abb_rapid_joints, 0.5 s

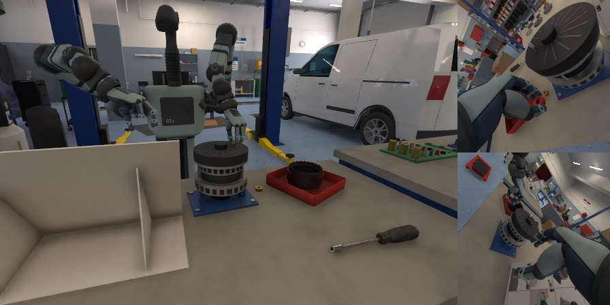R joints 150 48 42 106 21 -36 -73, 486 -139 240, 10 20 -98, 40 89 22, 57, tips 12 5 104, 20 74 105, 6 74 105, -8 34 55. L joints 166 3 26 130 31 -7 28, 449 156 153, 0 -2 -100, -95 -32 0, 15, tips 13 -25 104, 20 -53 105, 5 -53 105, -8 -35 47. Torso joints 621. Base. Camera 1185 -105 384, -90 29 -33, 31 95 1
T_ROB_R: MoveAbsJ [150.2,48.0,42.1,106.4,20.5,-36.4,-72.7], vmax, fine, tool0;
T_ROB_R: g_MoveTo 56.9;
T_ROB_R: Set_thumb [12.4,4.7,104.3];
T_ROB_R: Set_index [19.9,74.4,105.2];
T_ROB_R: Set_middle [5.5,74.0,105.0];
T_ROB_R: Set_ring [-8.2,33.6,55.0];
T_ROB_L: MoveAbsJ [166.5,3.3,25.7,129.8,31.5,-6.8,28.3], vmax, fine, tool0;
T_ROB_L: g_MoveTo 15.1;
T_ROB_L: Set_thumb [13.0,-25.1,104.3];
T_ROB_L: Set_index [19.9,-52.5,105.1];
T_ROB_L: Set_middle [5.0,-53.1,105.2];
T_ROB_L: Set_ring [-8.4,-35.2,47.3];
Set_torso [621.0];
Set_base [0.0,0.0,0.0];

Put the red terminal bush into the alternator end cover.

T_ROB_R: g_MoveTo 57.1;
T_ROB_R: Set_thumb [12.4,4.2,104.4];
T_ROB_R: Set_middle [5.6,74.0,105.0];
T_ROB_R: Set_ring [-8.2,34.0,54.5];
T_ROB_L: MoveAbsJ [161.6,7.1,26.8,107.2,29.8,-19.3,5.1], vmax, fine, tool0;
T_ROB_L: g_MoveTo 0.3;
T_ROB_L: Set_thumb [13.5,-33.6,102.4];
T_ROB_L: Set_index [19.7,-48.6,104.2];
T_ROB_L: Set_middle [4.9,-49.0,103.8];
T_ROB_L: Set_ring [-8.4,-34.7,48.1];
Set_base [0.1,0.1,0.0];
